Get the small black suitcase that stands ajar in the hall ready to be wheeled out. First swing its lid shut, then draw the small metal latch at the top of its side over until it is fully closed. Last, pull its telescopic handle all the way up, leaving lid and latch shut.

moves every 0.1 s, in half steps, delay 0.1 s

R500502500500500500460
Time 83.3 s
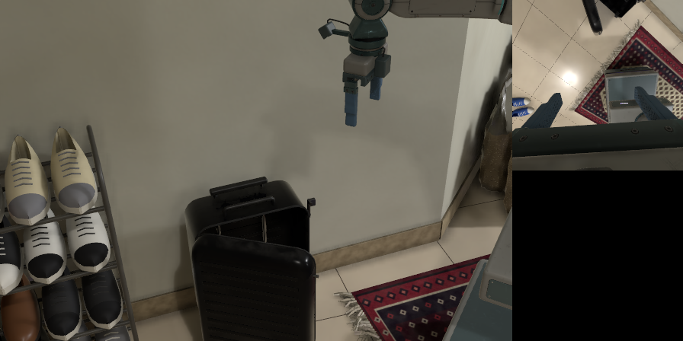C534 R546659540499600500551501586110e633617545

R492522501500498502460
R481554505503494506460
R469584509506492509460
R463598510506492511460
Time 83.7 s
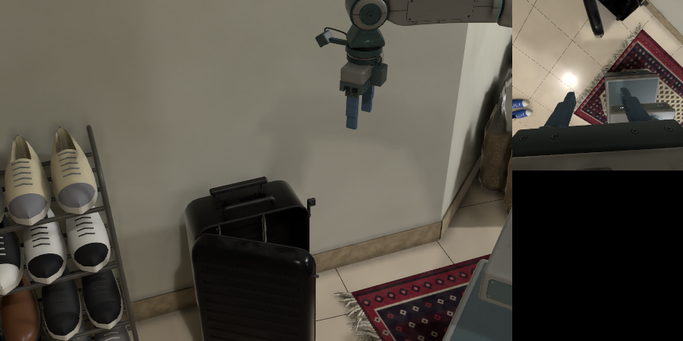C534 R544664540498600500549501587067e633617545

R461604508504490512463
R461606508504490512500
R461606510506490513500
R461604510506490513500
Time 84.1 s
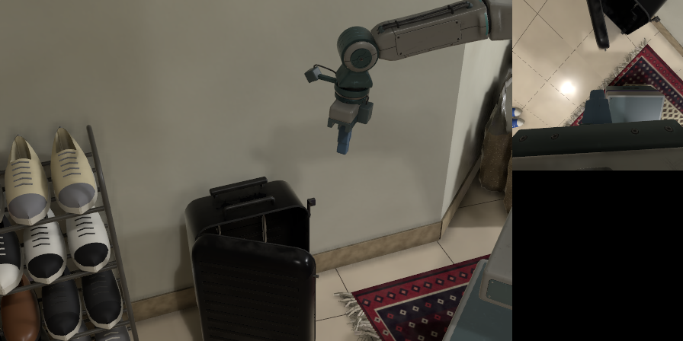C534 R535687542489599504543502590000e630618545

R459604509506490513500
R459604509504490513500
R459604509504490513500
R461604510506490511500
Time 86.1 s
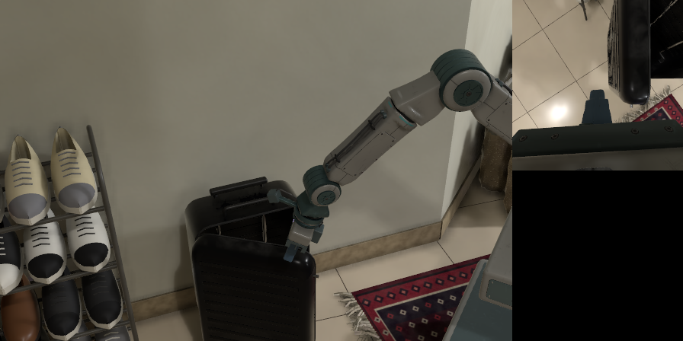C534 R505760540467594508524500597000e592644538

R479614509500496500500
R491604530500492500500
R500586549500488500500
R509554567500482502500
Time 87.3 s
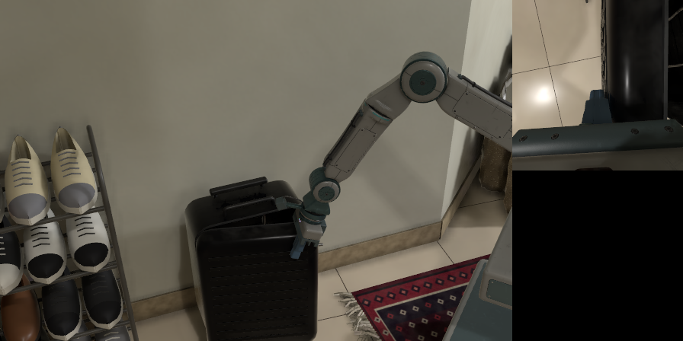C534 R511786578466594495485500599000e585662579

R507502566498480500500
R504502550498484500500
R502504536500490500500
R501502520500494500500
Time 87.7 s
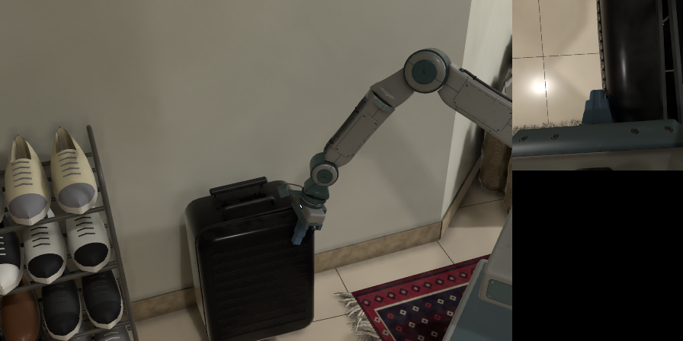C534 R512786590467594490472500596000e591666596

R498502514500496500500
R498502511
hold
R498502502500500500500
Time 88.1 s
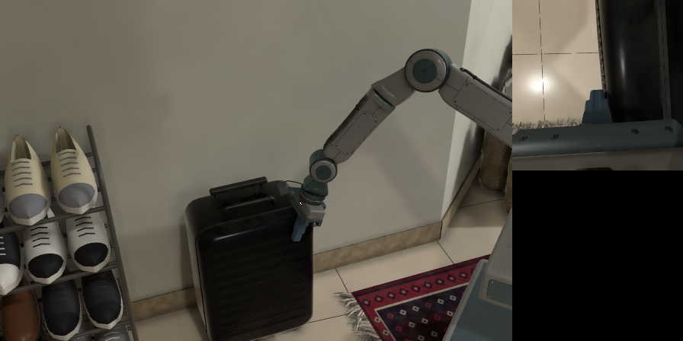C534 R512786593467594490470500595000e592668599

hold
hold
R500502500
hold
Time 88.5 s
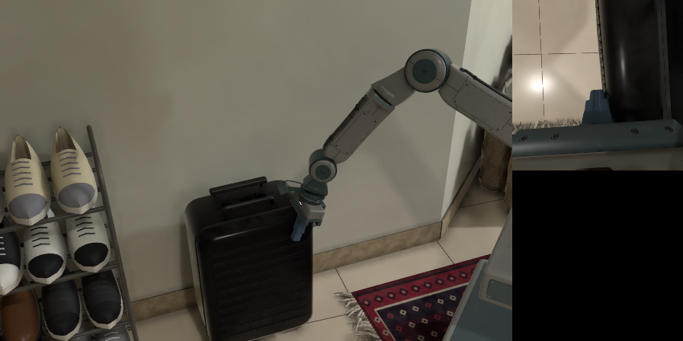C534 R512786593467594490470500595000e592668599

hold
hold
R507474495
R517442491500498500500
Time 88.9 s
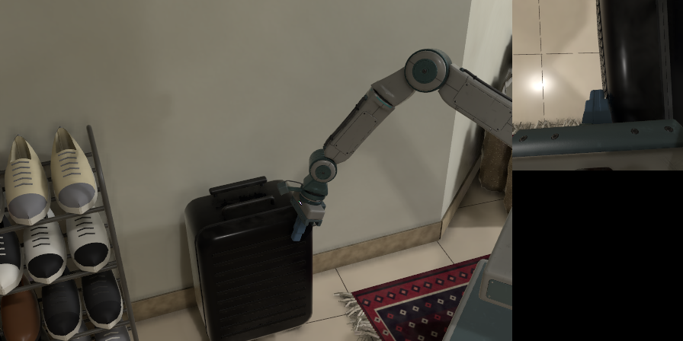C534 R512786593467594490470500595000e592668599

R527414492
R531410501
R530426532
R527452566500498498500
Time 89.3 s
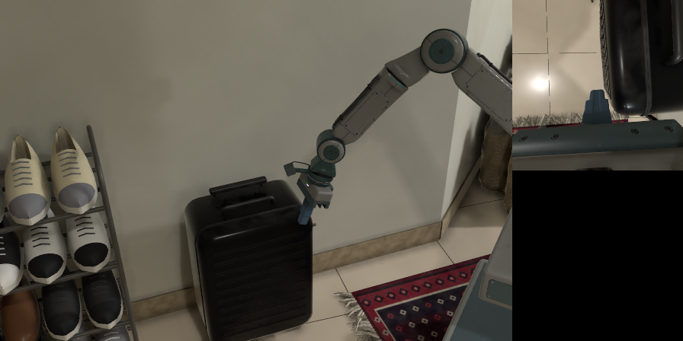C534 R517768592467594490469499595000e600656598

R522486594
R515506603498498500500
R513518603498498500500
R513518601
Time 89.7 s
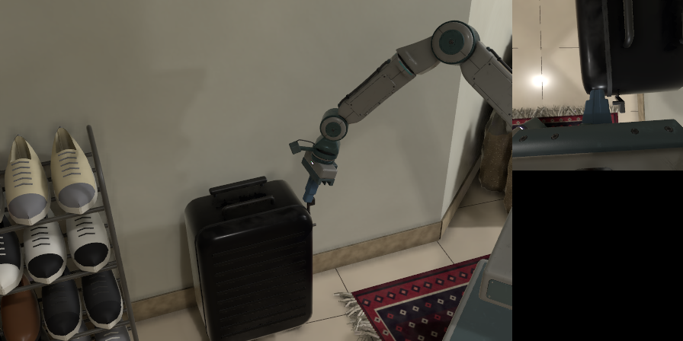C534 R521766611467594489468500595000e608656607

R510514586500498500500
R509512567
R504508538
hold
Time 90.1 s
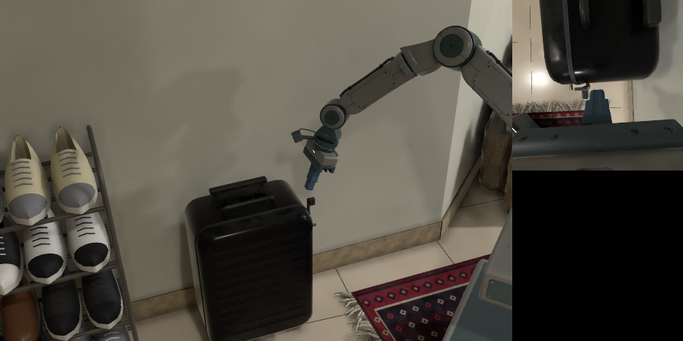C534 R523768628468594488467500594000e613663617

hold
hold
hold
hold
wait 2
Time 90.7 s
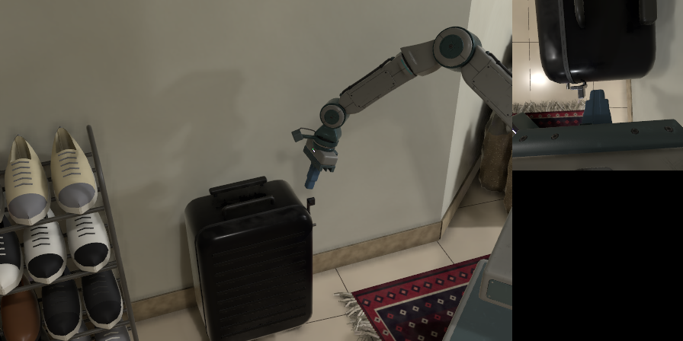C534 R523768628468594489467500594000e613664617

hold
R496530490500502500500
R494552479502504500500
R500548465
R510520460
R516508459
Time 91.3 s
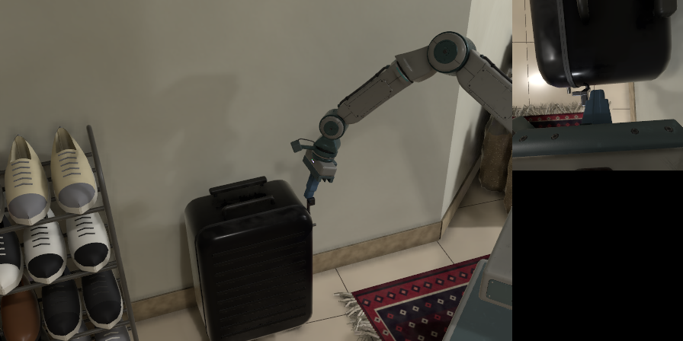C534 R523775624468594490469500595000e609666616

R515510457
R514516459
R512524462
R511534468
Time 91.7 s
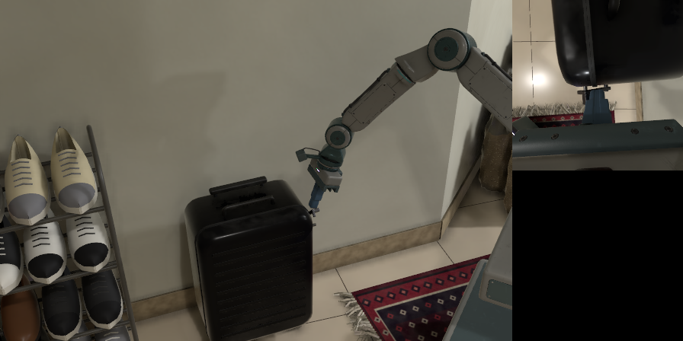C534 R526777616467594490469499595000e608662613

R508538476
R504536487
R501532494
R501534496
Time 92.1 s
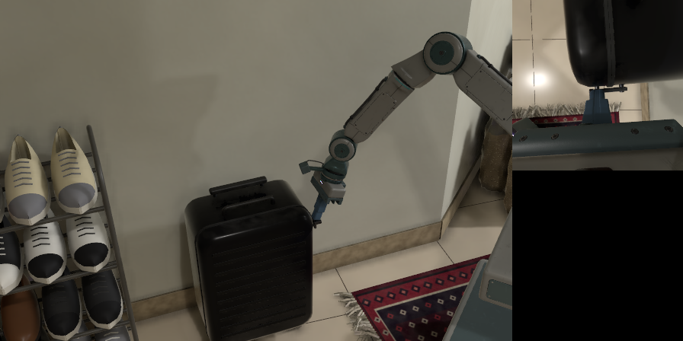C534 R527783611467594490469499595000e606664611

R501538496
R500536498
hold
hold
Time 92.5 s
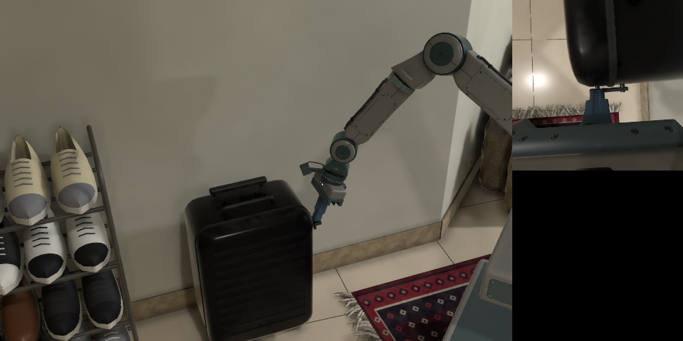C534 R527783611467594491469499595000e605664611

R504498499
R506460501498502500540
R499418506499502504540
R485398517497500509540
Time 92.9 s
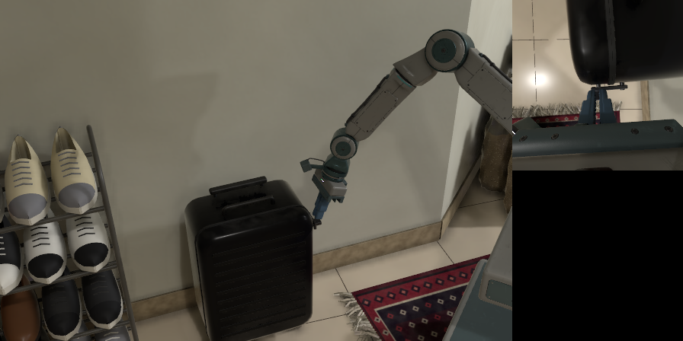C534 R528778611467594490469500595021e607662611

R458416529493498519524
R435436539489498530500
R418456546488500536500
R411466549486500539500
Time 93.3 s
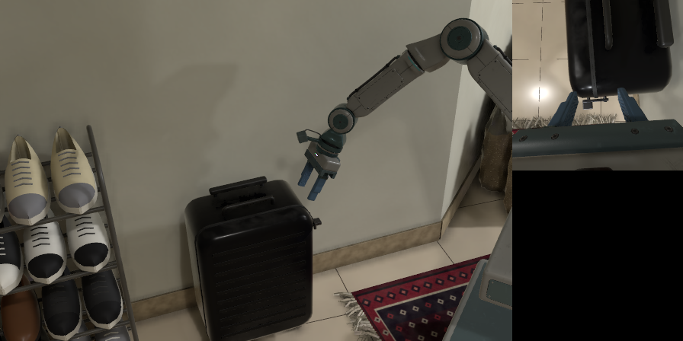C534 R519762617453587485469500595060e616658616

R407480550486500541500
R407490550486500541500
R406500546488500540500
R408508544488498538500
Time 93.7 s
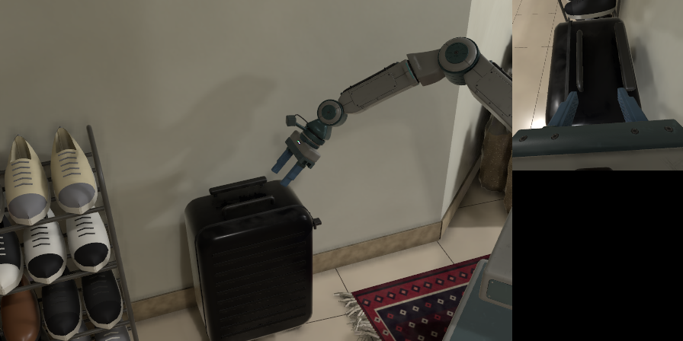C534 R500757627432570478469500595060e619677628

R417512540490500536500
R433512533491500530500
R461510519495500519500
R483508507
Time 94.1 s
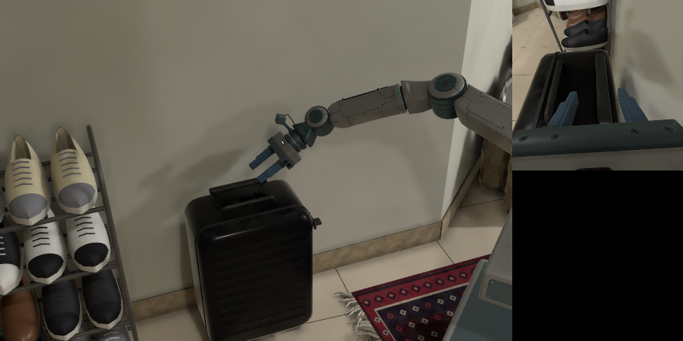C534 R485759636419551473469500595060e615702631

hold
hold
hold
hold
R485524496500502500500
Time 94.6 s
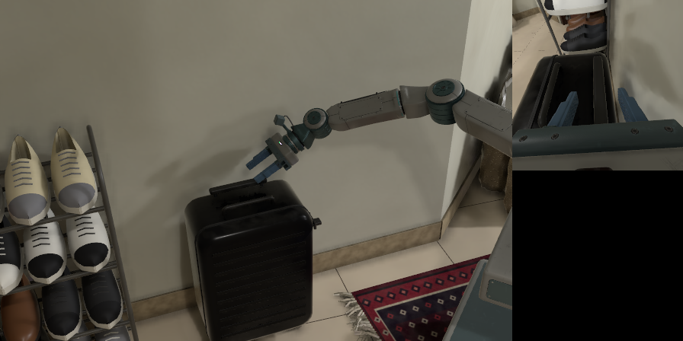C534 R484759636418550473469500595060e614706631

R470544493
R466550491
R475534496500502500500
R486518498
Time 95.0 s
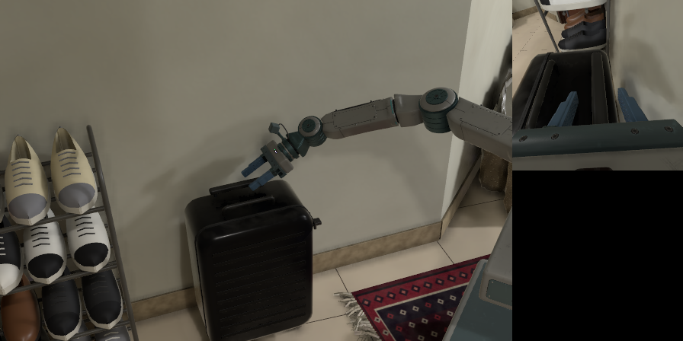C534 R481765635418550474470500595060e609712627

R494510499
hold
R500502500500500500460
R500502500500500500460
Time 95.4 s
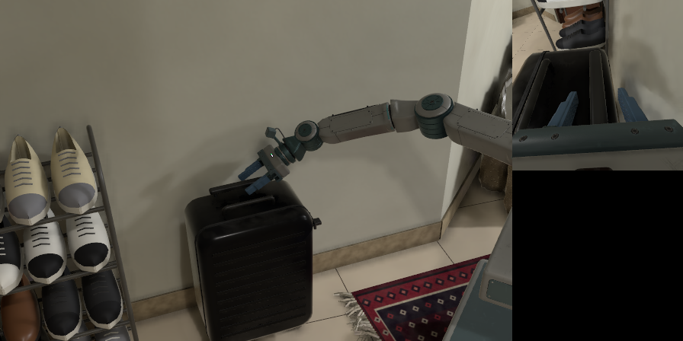C534 R478768634417550474470500596060e607714626

R500502500500500500460
R500502500500500500478
R500498500
R500486500
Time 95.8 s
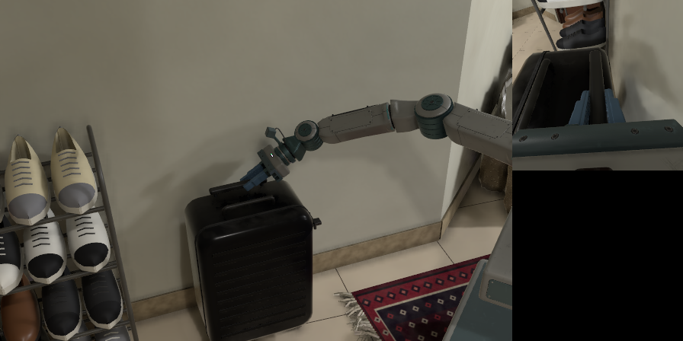C534 R478768634417550474470500595022e607714626

R500466500
R500432502
R501400504
R500394502
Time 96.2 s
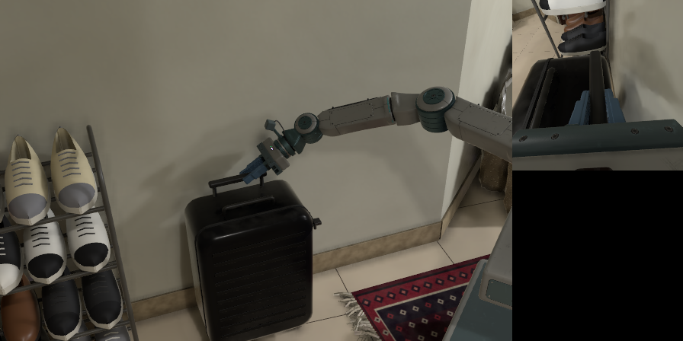C534 R478759634418550474470501595022e608710626

R502388502e513428506
R500384502e514428500
R500386502e509428494
R500388502
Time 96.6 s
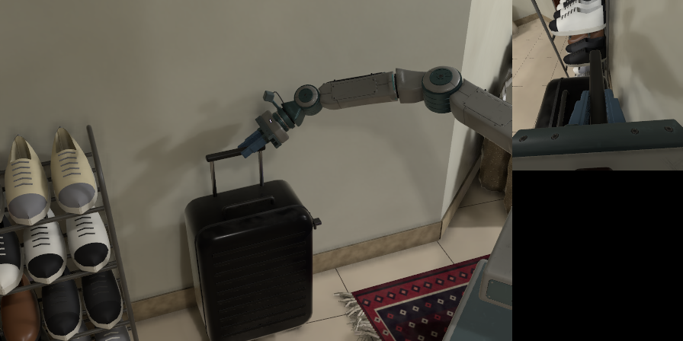C534 R478737634418551474470501595022e610696627

R500388502
R500386502
R500386502
R500388502
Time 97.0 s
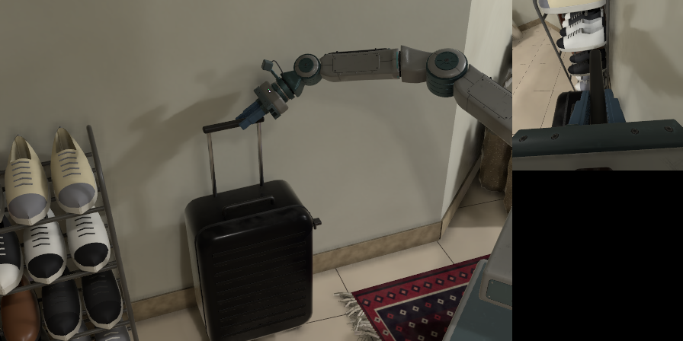C534 R478714634418551473470501595022e610682624

R500388502
R500390502
R498394502
R498408502
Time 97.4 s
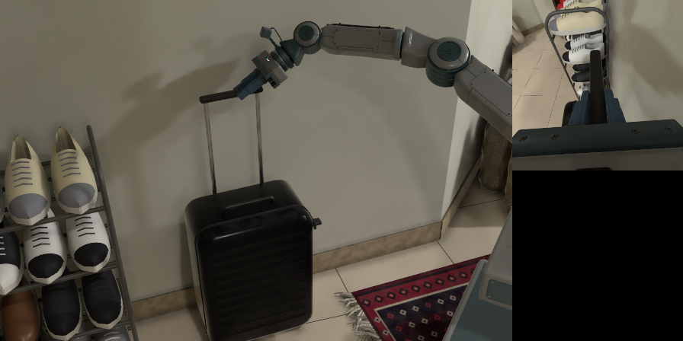C534 R478692634418551473469501595022e608673619

R500424502
R500446502
R500462502
R500482502
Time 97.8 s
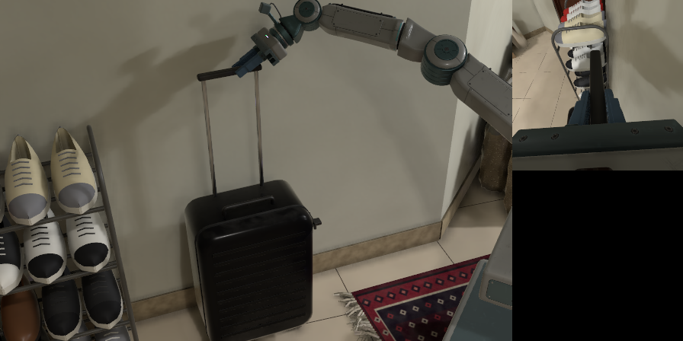C534 R478678634418551473469501595022e604668613

hold
hold
R498500502500502502540
R500502502500502502540
R504502501500502502540
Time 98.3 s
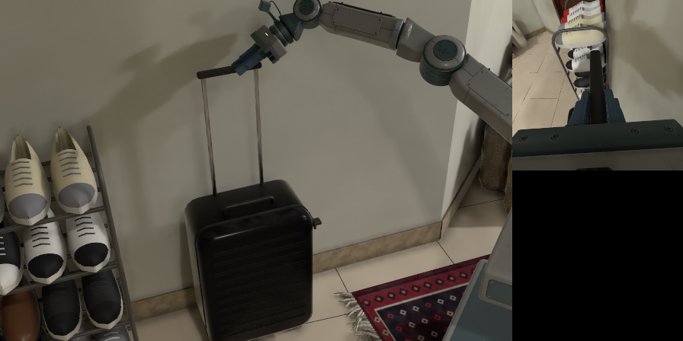C534 R478677634418551473469501595026e603669612

R509502505
R519490505
R530482507
R542474509
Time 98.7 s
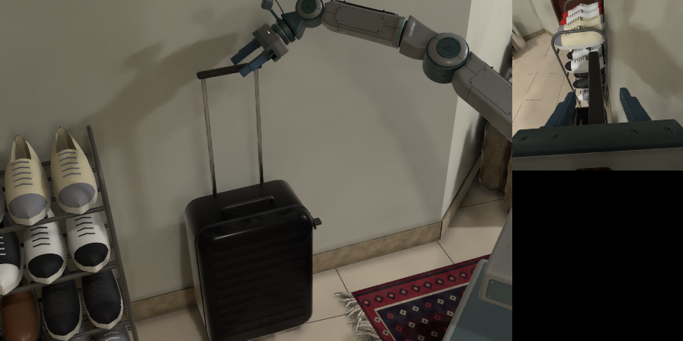C534 R480676635417550474470500595066e606667613

R552468508
R567464501
R578464495
R577470489e587452514
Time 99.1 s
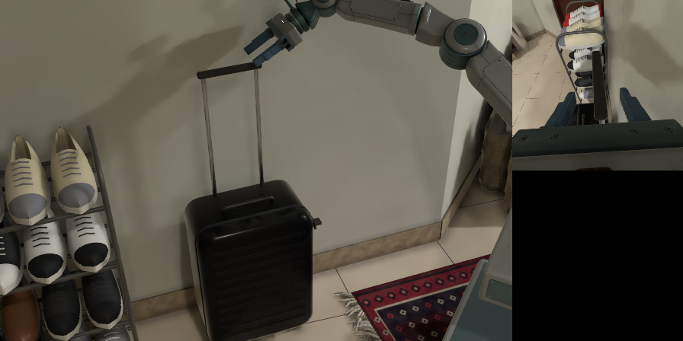C534 R490669637417550474470500595066e617659617

R565478487e572462508
R539490490e543478503
hold
hold
